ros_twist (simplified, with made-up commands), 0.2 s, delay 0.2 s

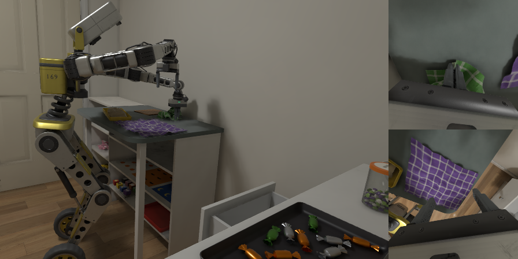R 480 -85 1034, 0 0 -100, 88 -47 0, 90. L 604 134 818, 0 0 -100, -99 -12 0, 3. Base. Camera 161 -1490 1142, 32 92 -23, 95 -31 7

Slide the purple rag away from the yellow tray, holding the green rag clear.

right_twist: {linear: {x: 0.000, y: 0.000, z: 0.000}, angular: {x: 0.00, y: 0.00, z: 0.00}}
right_gripper: {position: 0.090}
left_twist: {linear: {x: -0.014, y: 0.004, z: 0.171}, angular: {x: 0.02, y: -0.14, z: 0.14}}
left_gripper: {position: 0.000}
cmd_vel: {linear: {x: 0.000, y: 0.000}, angular: {z: 0.00}}
